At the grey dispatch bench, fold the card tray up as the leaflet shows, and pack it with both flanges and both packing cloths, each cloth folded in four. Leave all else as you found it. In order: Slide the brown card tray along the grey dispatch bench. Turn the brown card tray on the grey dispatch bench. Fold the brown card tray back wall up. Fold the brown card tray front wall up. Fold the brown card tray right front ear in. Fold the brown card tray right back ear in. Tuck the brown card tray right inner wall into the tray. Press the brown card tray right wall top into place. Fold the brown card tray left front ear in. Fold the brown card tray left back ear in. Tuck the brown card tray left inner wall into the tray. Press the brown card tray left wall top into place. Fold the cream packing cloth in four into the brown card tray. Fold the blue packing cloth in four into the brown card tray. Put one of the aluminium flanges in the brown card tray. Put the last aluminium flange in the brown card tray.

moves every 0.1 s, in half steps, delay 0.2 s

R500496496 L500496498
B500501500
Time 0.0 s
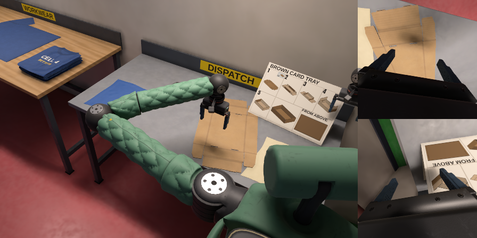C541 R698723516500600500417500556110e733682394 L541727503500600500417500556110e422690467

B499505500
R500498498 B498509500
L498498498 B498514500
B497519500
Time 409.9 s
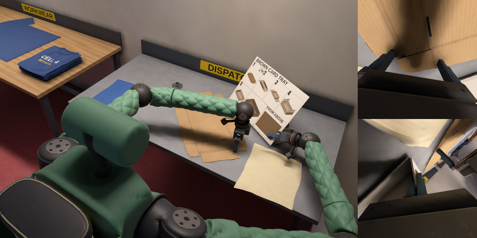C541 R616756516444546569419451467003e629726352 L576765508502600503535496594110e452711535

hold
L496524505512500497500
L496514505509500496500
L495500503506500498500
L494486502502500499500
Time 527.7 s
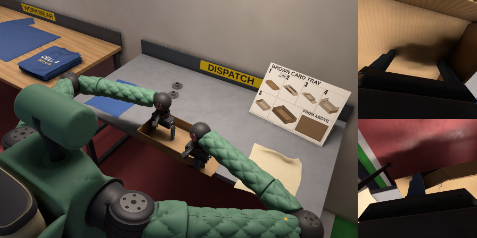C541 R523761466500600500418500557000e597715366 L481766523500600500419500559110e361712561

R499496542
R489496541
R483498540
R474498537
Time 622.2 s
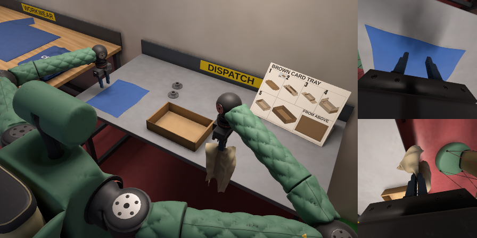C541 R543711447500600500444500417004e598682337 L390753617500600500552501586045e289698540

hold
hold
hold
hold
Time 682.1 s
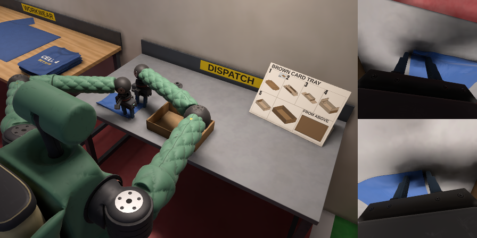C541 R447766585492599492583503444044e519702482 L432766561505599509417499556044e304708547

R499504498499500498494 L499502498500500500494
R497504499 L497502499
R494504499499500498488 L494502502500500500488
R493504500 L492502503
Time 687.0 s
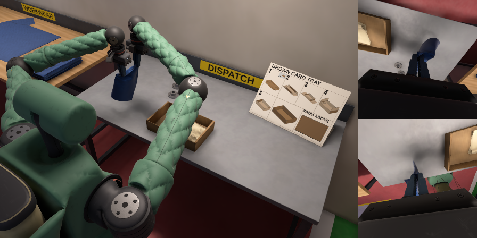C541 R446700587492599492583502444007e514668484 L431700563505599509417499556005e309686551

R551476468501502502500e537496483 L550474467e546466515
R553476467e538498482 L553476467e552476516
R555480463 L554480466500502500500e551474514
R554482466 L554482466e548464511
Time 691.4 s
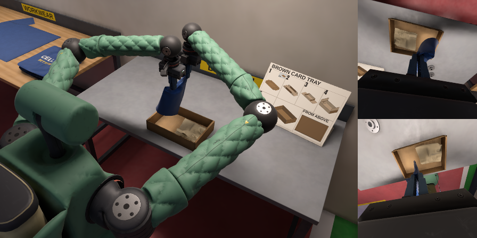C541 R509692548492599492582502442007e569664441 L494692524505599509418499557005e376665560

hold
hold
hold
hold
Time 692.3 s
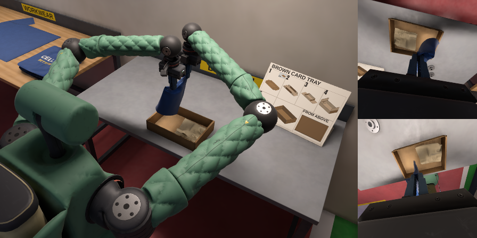C541 R509692548492599492582502442007e569664441 L494692524505599509418499557005e376665560

R496498498498500497500e488482508 L498500497487500480500
R497496499497500495500e484482513 L499502498483500475500
R499498498496500493500e484490516 L499502498482500473500
R499498498497500495500e487498516 L499500498482500473500
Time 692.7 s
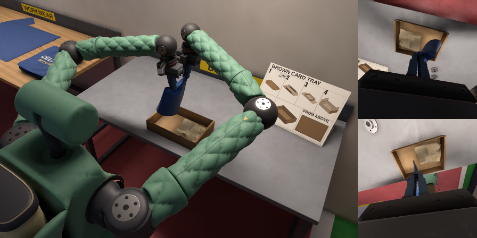C541 R509693548494599491582500442007e568660441 L494693524516599502418512557005e371669560

R501500497497500495500 L499500498481500472500
R501500497498500494500 L501500497481500472500
R499500498498500494500e486494514 L499500496482500473500
R501498497496500493500e481484515 L501498497481500472500
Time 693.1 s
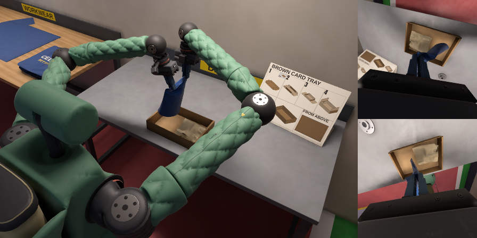C541 R509693548498599488582494443007e566656442 L494694525535593489423536553005e360679562

R501498497496500493500e480480516 L499498498481500472500
R498498497497500495500e481482515 L498498497482500473500
R499498498497500495500e482492517 L498498497483500475500
R501498497497500495500e484496516 L501498497484500477495
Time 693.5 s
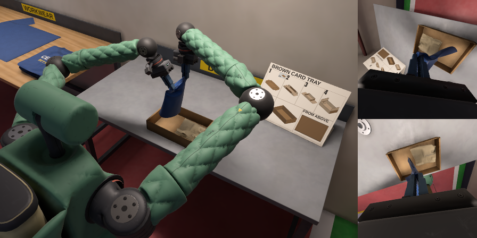C541 R508694548503599485581489443007e564652443 L493694525553581477433557547005e350690562

Re486496514 L501498497488500482500
R502498496499500498500 L501496497490500485500
Re489498512
R501496497
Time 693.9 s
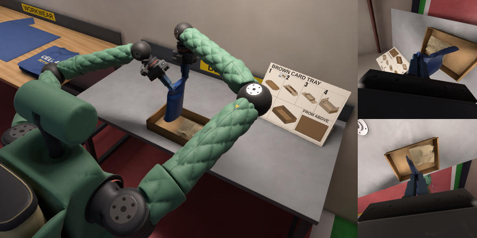C541 R508694548506598483581485443007e562648444 L493694525565569469443572540003e342699560

hold
hold
hold
hold
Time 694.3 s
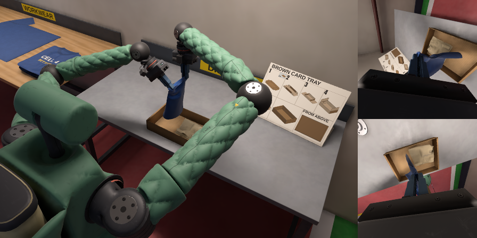C541 R508694548506598483581485443007e561647444 L493694525566568468444573539003e341701560

hold
hold
hold
hold
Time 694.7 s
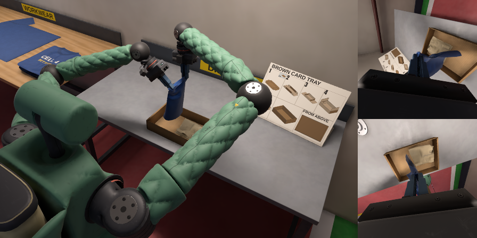C541 R508694548506598483581485443007e561647444 L493694525566568468444573539003e341701560

hold
hold
hold
hold
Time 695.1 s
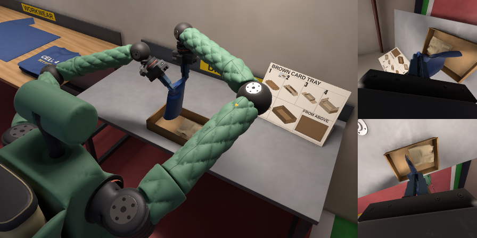C541 R508694548506598483581485443007e561647444 L493694525566568468444573539003e341701560

hold
hold
hold
L501496494499494496500
R499496498499498498500 L501496494498486494500
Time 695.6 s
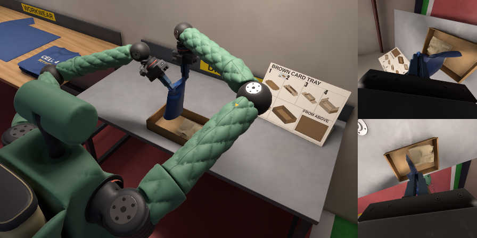C541 R508694548506598483581485443007e561647444 L493694525566568468444573539003e341701560

R499496498499496498500 L501498494496480493500
L501498494494476492500
R501498497500496500500 L502498496494474492500
R499498498 L504496495494472492500
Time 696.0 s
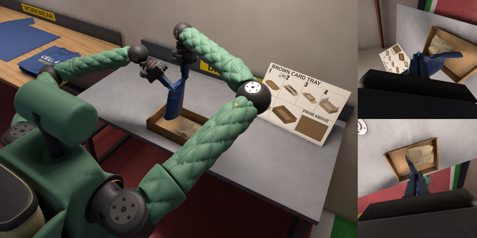C541 R508694548507598482582484444007e560646444 L493694525571565473444576533003e338701559

R499496498499496498500 L503496493494472492500e491498497
L501498494494472492500
R501496497499496498500e487500513 L499498496496472491500
R501498497e485492513 L499498496494472492500
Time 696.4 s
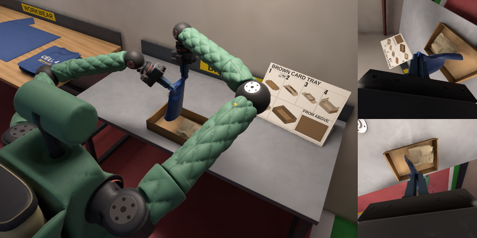C541 R508694548508598482583483447007e560646445 L494694525579559486443580518003e335701559

R500496500499498498500e483488511 L501496494494472492500
R502496499500496500500e483488511 L501496494494472492500
R502496499500496500500 L498500494494474492500
R502496499 L498500494496476493500
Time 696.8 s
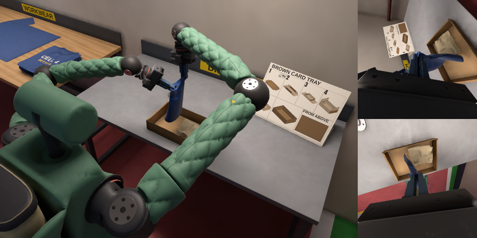C541 R507694548509598481584482448007e558643445 L494694525585553501447584503003e334702558

R502498499499498498500 L498498494497480495500
L498498494498484497500
hold
L497496492499498498500
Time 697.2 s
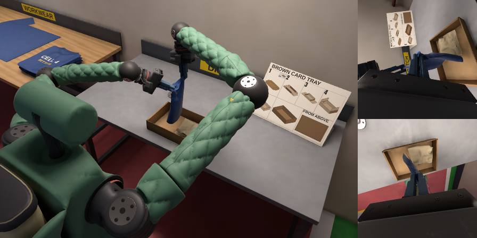C541 R507694548509597480585482451007e557641445 L494694525586549514452587492003e336704559

hold
hold
R504496499 L498498494
hold
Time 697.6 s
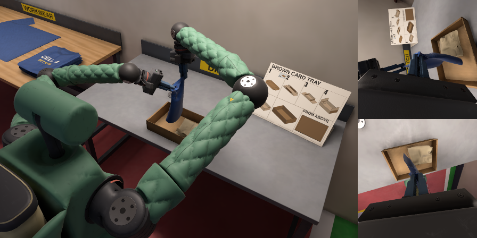C541 R507694548510597479585481451007e557641445 L494694525586548517453588490003e336705559

hold
hold
hold
hold
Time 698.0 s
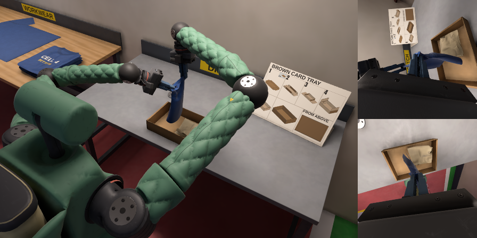C541 R507694548510597479585481451007e557641445 L494694525586548517454588490003e336705559

hold
hold
hold
hold
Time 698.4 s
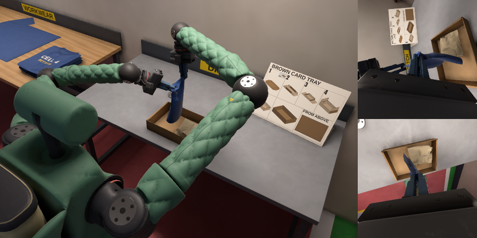C541 R507694548510597479585481451007e557641445 L494694525586548517454588490003e336705559

R507502496 L505504489499492503500
R512510489 L513510487499484503500e533506507
R518520483 L522518483499478503500
R520526479 L522522483500476500500
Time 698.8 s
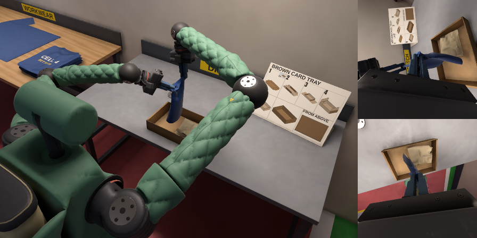C541 R507694548510597480585481451007e557642445 L495694525586548518453588489003e338706559

R518530481 L519526482499480498500
R514530486 L515528483499484498500
R513530487e510522501 L512532485501488497500
R513530487e508522502 L510532486502492496500
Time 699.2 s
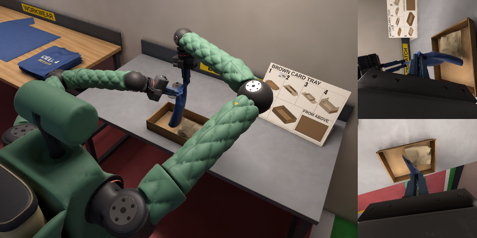C541 R510700545510597480585481451007e561644442 L499699522582548531456588482003e348708560

R509528489e505520504 L505532489502494496500
R504528495 L501528494
R498522504 L492522503503498501500
R492520510502502499500 L487518509e472510497
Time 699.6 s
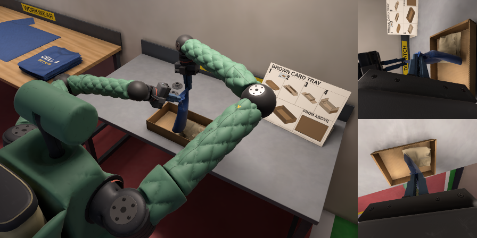C541 R513707543510597480585481451007e564647440 L502706520581545537459589480003e353715560

R488516515502504499500 L483516514501502502500e463504496
R485514517 L481516515501502502500e462506494
R483514518502502499500 L478516514503500501500e462510494
R482516517 L477516516503500501500
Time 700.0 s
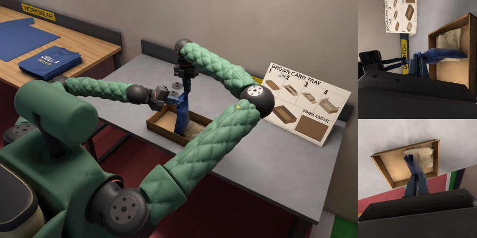C541 R511712545510597480584481450007e563649443 L500710523581545537459589481003e348716559

R481518518502502499500 L476518518502502503500
R481516518 L476518518502504503500
R479520519501502502500 L473522518501506504500
R479522519501502502500e476520533 L474524515501508504500
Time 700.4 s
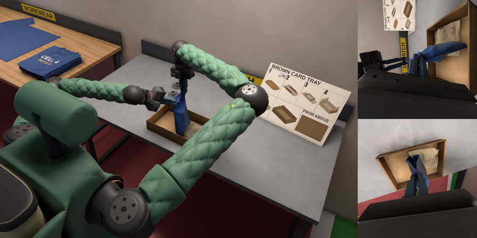C541 R507716549510597480583481448007e560652447 L495714527581545537458589483003e340717557

R478524517502502499500 L475526517501510504500
R480524516502502499500 L474526515499510506500
R480526516 L474528515499512506500e451488487
R480526516500502500500 L476528514500512507500
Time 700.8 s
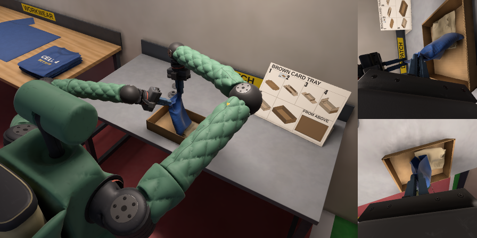C541 R502721553510598480583481447007e556654452 L490720531582547533455588486003e329717555

R478526514502502499500 L476528514500514507500
R478526514 L476528514500516507500
R482526512502502499500 L475528512501518509500
R481526511 L476528511501518512500
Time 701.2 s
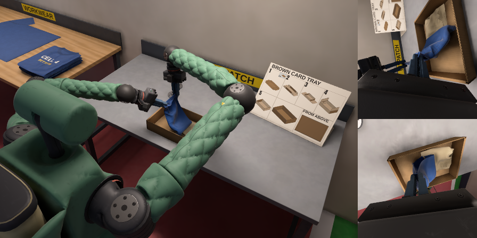C541 R497727557510598480582481446007e552658457 L485726535583550525450586490003e319715553

R479528512501502502500e474524529 L476530511501522512500
R480528513501502502500 L476532511501524512500
R482528512 L478530510502526513500
R481526511502502499500 L479528509503526515500
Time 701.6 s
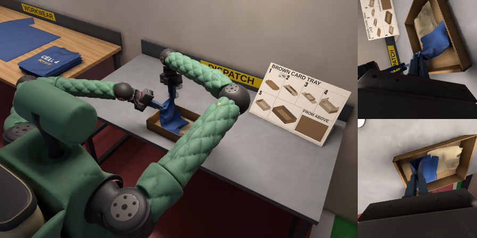C541 R493734561509598480581481445007e549661461 L480733538582556514443582498003e311711550

R482522509 L483520507503526515500
R486516507 L486516504503522515500
R491512504 L489512502503518515500
R491508501 L493508500502514513500
